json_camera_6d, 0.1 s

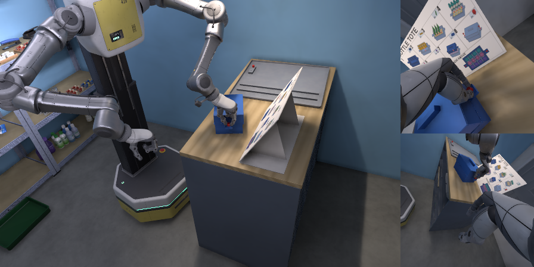R -209 79 1131, 10 78 62, 86 -39 34, 31, tips 13 18 134, 16 83 135, 7 47 80, -11 44 71. L 129 -49 1315, 13 69 71, -95 -12 29, 1, tips 17 -39 134, 18 -64 136, 7 -48 68, -11 -46 60. Base. Camera 1700, -11 -78 -62
{"right": {"position": [-0.209, 0.079, 1.131], "rotation": [-0.507, -0.495, 0.705, 0.855, -0.388, 0.343], "gripper": 0.031, "thumb": [0.013, 0.018, 0.134], "index": [0.016, 0.083, 0.135], "middle": [0.007, 0.047, 0.080], "ring": [-0.011, 0.044, 0.071]}, "left": {"position": [0.129, -0.049, 1.315], "rotation": [-0.282, 0.714, -0.640, -0.951, -0.119, 0.286], "gripper": 0.001, "thumb": [0.017, -0.039, 0.134], "index": [0.018, -0.064, 0.136], "middle": [0.007, -0.048, 0.068], "ring": [-0.011, -0.046, 0.060]}, "base": [0.000, 0.000, 0.000]}

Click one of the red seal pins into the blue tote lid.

{"right": {"position": [-0.209, 0.079, 1.131], "rotation": [-0.508, -0.494, 0.706, 0.855, -0.388, 0.343], "gripper": 0.031, "thumb": [0.013, 0.018, 0.134], "index": [0.016, 0.083, 0.135], "middle": [0.007, 0.047, 0.080], "ring": [-0.011, 0.044, 0.071]}, "left": {"position": [0.129, -0.049, 1.316], "rotation": [-0.282, 0.715, -0.640, -0.951, -0.121, 0.284], "gripper": 0.002, "thumb": [0.017, -0.038, 0.134], "index": [0.017, -0.064, 0.136], "middle": [0.007, -0.048, 0.067], "ring": [-0.011, -0.045, 0.060]}, "base": [0.000, 0.000, 0.000]}
